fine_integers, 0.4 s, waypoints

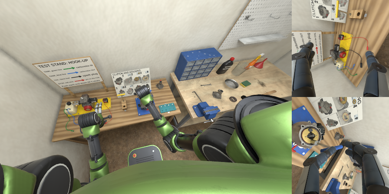R 571 -125 1136, 72 -35 -60, 54 -26 80, 22, tips 0 -20 145, 12 19 147, -12 19 147. L 447 248 1147, 76 5 -64, -64 -5 -76, 126, tips 0 75 145, 12 -74 147, -12 -74 147. Base. Head -12 58. Camera 100 -14 1834, 52 -11 -85, -21 -98 0
57104,-12456,113616,19310,12141,6087,2173,0,-1989,14525,1152,1858,14673,-1151,1931,14652,44650,24764,114697,-17528,16360,-7627,12610,0,7518,14543,1151,-7407,14654,-1151,-7406,14655,0,0,0,-2080,10136

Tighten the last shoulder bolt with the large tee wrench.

55910,-13715,113674,12401,21232,10692,2177,0,-1956,14526,1151,1805,14668,-1151,1941,14647,44661,24745,114692,-17527,16355,-7611,12610,0,7519,14542,1151,-7410,14652,-1151,-7410,14652,4,-1,0,-2085,10136
